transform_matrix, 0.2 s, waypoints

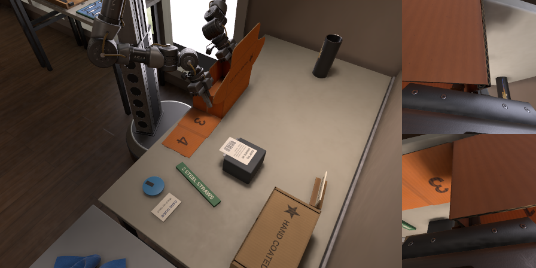R 337 -352 63, 46 -16 -87, 33 94 0, 2. L 426 -107 83, 63 -13 -77, 35 93 13, 15. Base. Camera 463 -1210 884, -12 64 -76, 98 20 1
right matrix: -0.825 0.329 0.459 0.337 0.286 0.944 -0.162 -0.352 -0.487 -0.002 -0.873 0.063; gripper: 0.002
left matrix: -0.694 0.353 0.627 0.426 0.355 0.926 -0.129 -0.107 -0.626 0.133 -0.768 0.083; gripper: 0.015
base: 0.000 0.000 0.000

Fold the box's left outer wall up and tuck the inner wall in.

right matrix: -0.826 0.313 0.469 0.338 0.272 0.950 -0.155 -0.354 -0.494 0.000 -0.869 0.058; gripper: 0.000
left matrix: -0.651 0.329 0.683 0.432 0.359 0.927 -0.105 -0.104 -0.668 0.177 -0.722 0.083; gripper: 0.009
base: 0.000 0.000 -0.001
